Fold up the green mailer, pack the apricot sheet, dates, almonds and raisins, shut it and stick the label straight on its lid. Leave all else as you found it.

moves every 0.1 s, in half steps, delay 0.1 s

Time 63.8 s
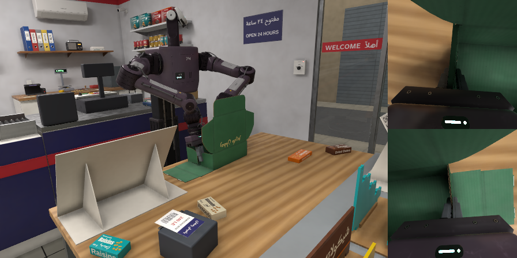C514 R500612535519596479426499432009e425509527 L547617581531594483430511430017e573519639

hold
hold
R502500499501500502500
R501502497512498511500
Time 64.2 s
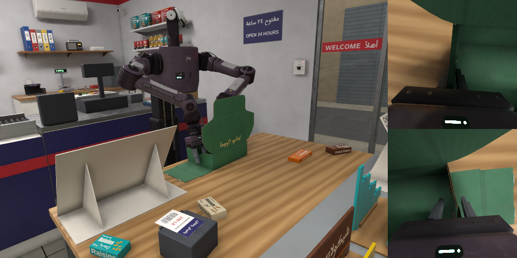C514 R500612535518596479426499433042e426509527 L547617581531594483430511430017e574519639

R501502497523496520500
R501502496527494525500
R499502498526494523500
R493504504517496514500
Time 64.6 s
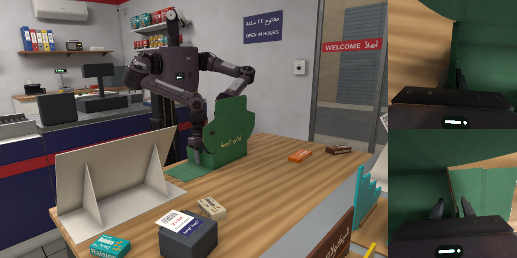C514 R500613534504600495429500430042e432509527 L547617581531594483430511430017e573519639

R486512509
R483516512
R484514509
R491508505
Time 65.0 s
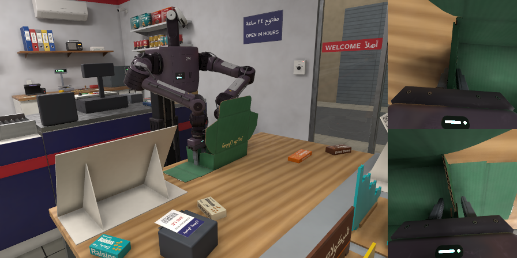C514 R497615536500600501430501429042e433510528 L547617581531594483430511430017e573519639

hold
hold
hold
hold
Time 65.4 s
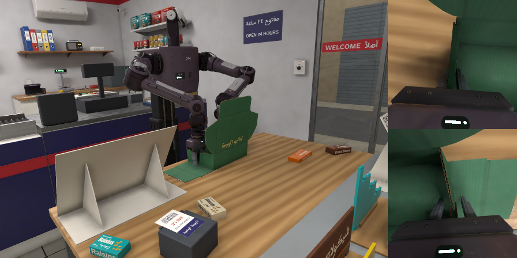C514 R496616536500600500429501429042e433510528 L547617581531594483430511429017e573519639

R502502499
R501504497
hold
hold
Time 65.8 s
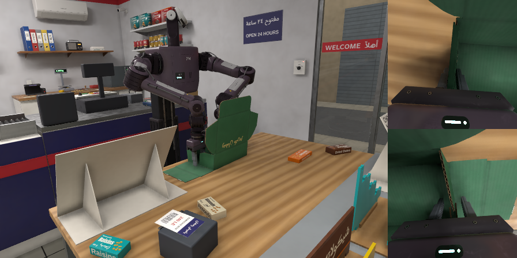C514 R497616536500600500429501429042e433511528 L547617581531594483430511429017e573519639

hold
R503498501500502500460
R505498503498502501460
R506498505499500503460
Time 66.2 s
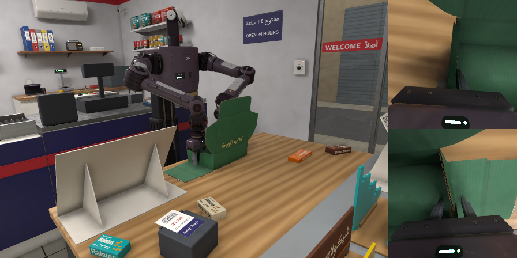C514 R497616536500600500429500430042e433511528 L547617581531594483430511429017e573519639

R504498505501500502500e508494500
R503498501e504492499
R502500499500500500473
R502500499
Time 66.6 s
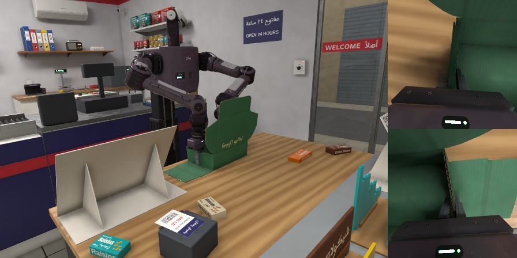C514 R497616537500600500429500430003e434510528 L547617581531594483430511429017e573519639

hold
R502502499
R502506499
R502508499
R502510499
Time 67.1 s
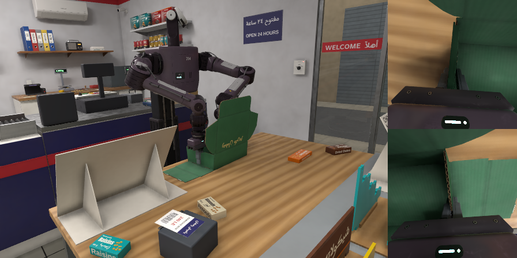C514 R497616537500600500429500430003e435510528 L547617581531594483430511429017e573519639

R502514499
R502516499
hold
hold
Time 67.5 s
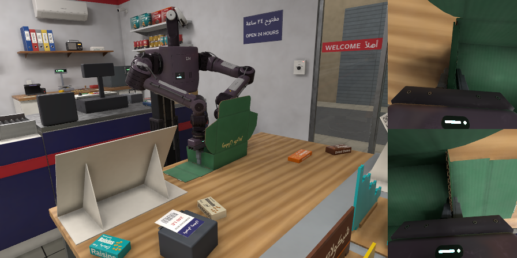C514 R498616537499600500429500430003e435510528 L547617581531593483430511429017e573519639

hold
hold
hold
hold
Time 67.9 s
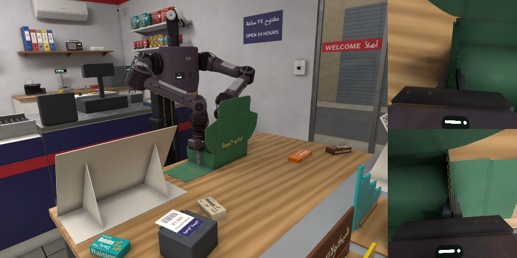C514 R498616537499600500429500430003e435510528 L547617581531594484430511429017e573519639

R499508498499500498527 L498500501506502513505
R499504498 L492474502515504533500
R497502499 L490470503519504540500
R496496501 L488480508520504538480
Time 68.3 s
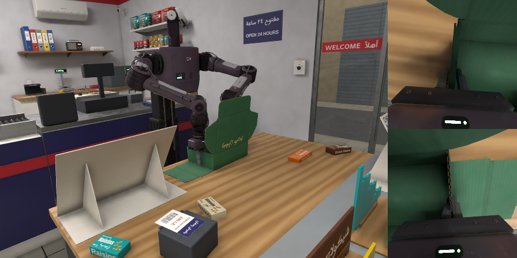C514 R498616537500600500429500430003e434510528 L546613581510599494427503431022e576517642

R495462504497500499500 L490492507513502523500
R494424502494500495500
R492406502494498494500
R498412507498498494514e475460495 L502500508
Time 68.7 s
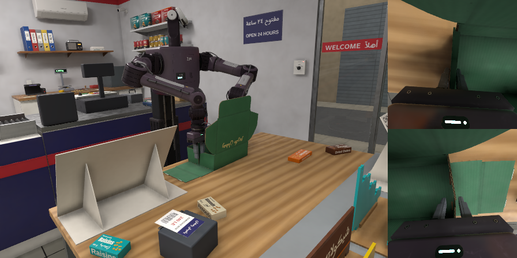C514 R497605537502600498429500429030e431506527 L545612581500600500427500432010e576517643

R524442524513500490500e493476498 L525502528
R543476537528502483500 L551502549e526486550
R514510510528500483500 L563502560e530482564
R472534469521500485500 L563502562500500500500e525488566
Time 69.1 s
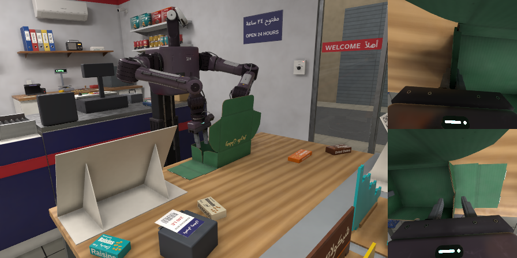C514 R502595540513598512430518431044e423502527 L554612590500600500427500432009e581514652

R443546446517500486500 L559502561e521488567
R437548440512500486500 L556502560500500500500
R444558448509500489500 L559502561
R458562459506500492500 L558502557
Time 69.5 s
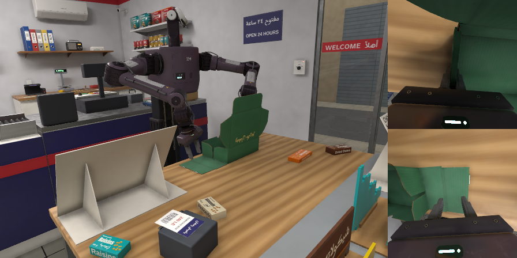C514 R491605530522595521432531433044e411505529 L566612601500600500427500432009e585512664

R478540477 L537502537
hold
R501500502500500500500
hold
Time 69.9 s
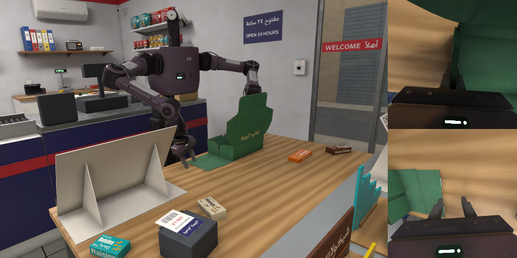C514 R487612525524594524433534434044e408508530 L572612607500600500427500432009e586510673

hold
R499498503
R499498503500502500500 L499502503499500503500
R494498506500504500500 L501502504491500511500
R493500511500504500500 L502502506483500518500
R509510522 L501502504488498514500
